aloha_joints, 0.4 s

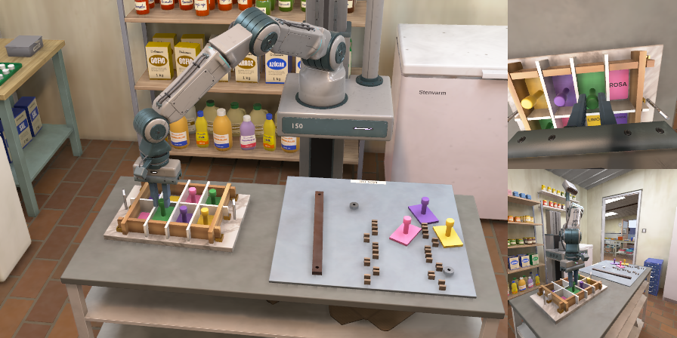R joints 25 59 -22 68 23 57 -46, 584 -383 86, 0 0 -100, -5 -100 0, 18. Torso joints 422. Base. Camera 1835 69 1009, -83 -14 -54, -14 99 -3
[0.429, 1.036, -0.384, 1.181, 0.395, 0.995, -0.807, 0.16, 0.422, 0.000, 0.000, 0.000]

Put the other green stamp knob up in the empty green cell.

[0.432, 1.048, -0.379, 1.186, 0.397, 0.977, -0.810, 0.00, 0.422, 0.000, 0.000, 0.000]
